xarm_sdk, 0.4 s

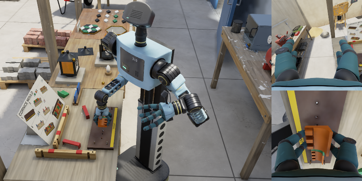R 243 -129 90, 0 0 -100, 71 -70 0, 52, tips 19 -34 130, 19 35 131, -19 35 131, -19 -34 131. L 387 368 579, 82 -52 -23, -57 -75 -33, 112, tips 19 66 131, 19 -66 131, -19 -66 131, -19 66 131. Base. Camera 993 926 1368, -56 -56 -62, -73 69 3
right.set_servo_cartesian([242.8, -128.6, 89.5, -179.9, 0.1, 45.4])
right.set_gripper_position(396)
right.move_thumb(18.6, -33.5, 130.5)
right.move_index(18.6, 34.7, 131.1)
right.move_middle(-18.6, 34.6, 131.1)
right.move_ring(-18.6, -33.8, 131.0)
left.set_servo_cartesian([386.7, 368.1, 579.0, -125.4, -66.0, -89.2])
left.set_gripper_position(850)
left.move_thumb(18.6, 66.1, 131.0)
left.move_index(18.6, -66.1, 131.0)
left.move_middle(-18.6, -66.1, 131.0)
left.move_ring(-18.6, 66.1, 131.0)
base.move(0.0, 0.0, 0.0)

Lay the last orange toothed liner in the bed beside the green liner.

right.set_servo_cartesian([244.1, -128.5, 73.9, -180.9, -0.4, 45.4])
right.set_gripper_position(282)
right.move_thumb(18.6, -18.8, 127.3)
right.move_index(18.6, 10.5, 125.3)
right.move_middle(-18.6, 10.4, 125.3)
right.move_ring(-18.6, -11.0, 125.4)
left.set_servo_cartesian([386.3, 368.0, 579.1, -125.6, -66.1, -89.0])
base.move(0.1, 0.0, 0.0)
